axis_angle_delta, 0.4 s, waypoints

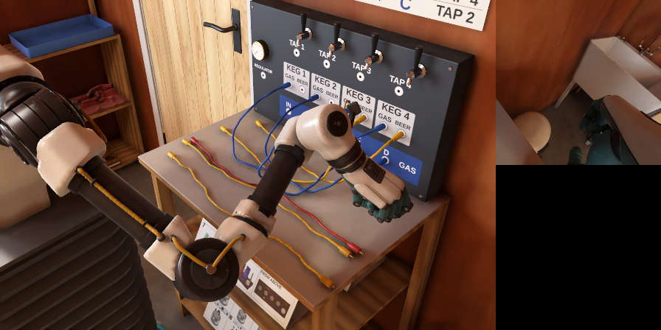R 465 -542 159, 15 3 -99, 28 -96 1, 14, tips 17 27 106, 17 68 108, 6 43 74, -10 40 66, -21 39 60. Base. Camera -162 -850 754, 56 59 -58, 71 -70 -4

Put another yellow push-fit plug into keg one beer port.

position: -3.5 1.9 -3.8; rotation: -0.26 0.51 0.82 25.8; gripper: 1.4; thumb: 0.0 0.0 0.0; index: 0.0 0.0 0.0; middle: 0.0 0.0 0.0; ring: 0.0 0.0 0.0; little: 0.0 0.0 0.0
base: 0.0 0.0 0.0
